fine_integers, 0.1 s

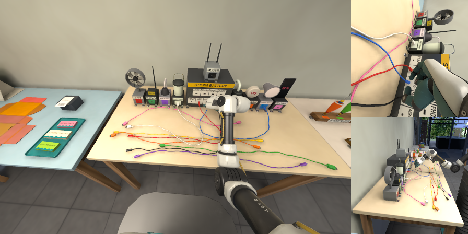R 647 -179 82, 62 -21 -76, 32 95 0, 8, tips 18 30 107, 18 64 108, 6 44 74, -10 40 66, -21 39 60. Base. Camera 95 3 582, 67 6 -74, 8 -100 -1
64654,-17872,8199,4001,24034,-1494,841,1778,3031,10677,1791,6369,10776,627,4374,7420,-967,3983,6631,-2145,3922,5996,0,0,0

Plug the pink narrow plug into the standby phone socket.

63815,-21049,7835,6224,23424,-2487,859,1787,3010,10680,1787,6377,10772,624,4375,7430,-967,3982,6638,-2125,3925,6004,0,2,0
